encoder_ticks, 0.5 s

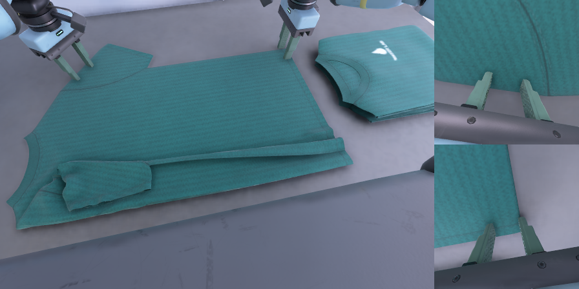R joints 130 34 -103 61 98 -83 -64, 668 -305 769, 0 0 -100, 100 1 0, 38. L joints 128 21 -100 43 98 -85 -103, 705 265 768, 0 1 -100, -82 57 1, 45. Torso joints 260. Base. Head -12 63. Camera 219 -13 1140, 44 -9 -89, -20 -98 0
3531,2431,877,2740,3165,1107,1317,38,3500,2292,908,2539,3158,1083,871,45,260,0,0,2048,1916,2765

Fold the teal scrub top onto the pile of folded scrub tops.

3520,2428,878,2734,3161,1114,1315,38,3491,2288,909,2530,3155,1089,868,41,260,0,0,2048,1916,2765
